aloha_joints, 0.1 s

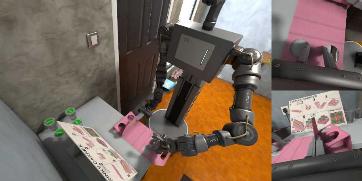R joints -6 -3 -33 79 26 20 -1, 510 -63 802, 99 13 8, 13 -99 4, 1. L joints 54 29 -76 71 -52 1 37, 558 120 776, 7 -59 -81, -99 -13 1, 37. Torso joints 788. Base. Camera 911 279 1581, -53 -50 -69, -73 68 6
[0.945, 0.498, -1.323, 1.242, -0.904, 0.017, 0.642, 0.34, -0.111, -0.048, -0.580, 1.379, 0.459, 0.355, -0.016, 0.01, 0.788, 0.000, 0.000, 0.000]

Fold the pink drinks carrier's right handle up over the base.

[0.944, 0.499, -1.324, 1.244, -0.898, 0.013, 0.637, 0.31, -0.101, -0.054, -0.571, 1.323, 0.457, 0.389, -0.003, 0.01, 0.788, 0.000, 0.000, 0.000]
